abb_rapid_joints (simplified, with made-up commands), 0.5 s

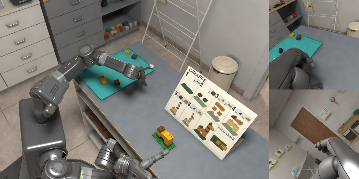R joints 77 20 13 133 -20 -101 77, 450 -446 424, 99 -11 6, -11 -99 11, 96, tips 15 -12 123, 21 106 124, 4 106 125, -13 107 122, -28 104 102. L joints 111 32 -88 90 57 -105 130, 638 207 117, 34 -12 -93, -30 -96 1, 29, tips 15 -16 124, 15 -77 125, 7 -43 74, -10 -41 66, -21 -39 60. Torso joints 160. Base. Camera 220 -716 1174, 24 62 -75, 94 -35 0
T_ROB_R: MoveAbsJ [76.6,19.5,13.2,133.4,-19.9,-100.9,76.7], v10, fine, tool0;
T_ROB_R: g_MoveTo 96.0;
T_ROB_R: Set_thumb [14.9,-12.1,123.1];
T_ROB_R: Set_index [21.1,105.7,124.2];
T_ROB_R: Set_middle [3.9,106.3,125.3];
T_ROB_R: Set_ring [-12.5,106.7,121.6];
T_ROB_R: Set_little [-28.1,104.4,102.2];
T_ROB_L: MoveAbsJ [111.1,32.1,-88.2,89.8,57.0,-105.1,130.3], v10, fine, tool0;
T_ROB_L: g_MoveTo 28.7;
T_ROB_L: Set_thumb [14.7,-16.3,124.0];
T_ROB_L: Set_index [14.9,-76.8,125.5];
T_ROB_L: Set_middle [6.6,-43.2,73.9];
T_ROB_L: Set_ring [-10.2,-40.7,66.4];
T_ROB_L: Set_little [-21.5,-38.7,59.5];
Set_torso [160.3];
Set_base [0.0,0.0,0.0];

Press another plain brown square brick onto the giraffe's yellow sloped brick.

T_ROB_R: MoveAbsJ [76.7,19.5,13.2,133.3,-19.9,-101.0,76.7], v10, fine, tool0;
T_ROB_R: Set_thumb [14.9,-12.0,123.1];
T_ROB_L: MoveAbsJ [110.3,39.7,-91.1,85.9,51.9,-105.7,141.4], v300, fine, tool0;
T_ROB_L: g_MoveTo 29.3;
T_ROB_L: Set_thumb [14.8,-16.3,124.0];
T_ROB_L: Set_index [14.8,-76.7,125.5];
T_ROB_L: Set_middle [6.6,-43.3,74.0];
T_ROB_L: Set_ring [-10.2,-40.6,66.5];
T_ROB_L: Set_little [-21.3,-38.8,60.0];
Set_base [-0.1,0.2,0.0];
